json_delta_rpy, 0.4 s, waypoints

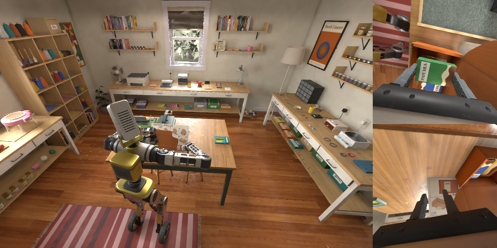R 445 -268 150, 53 31 -79, -51 86 0, 38. L 402 62 125, 0 1 -100, 98 20 0, 83. Base. Camera -634 -618 1234, 79 25 -56, 31 -95 0

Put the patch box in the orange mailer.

{"right": {"position": {"x": 0.3, "y": 0.5, "z": -0.4}}, "left": {"position": {"x": 3.0, "y": -10.7, "z": -17.3}, "rotation": {"roll": -0.4, "pitch": -0.2, "yaw": -0.1}, "grip": 0.70}, "base": {"forward": -0.2, "left": 0.0, "turn_left": 0.0}}
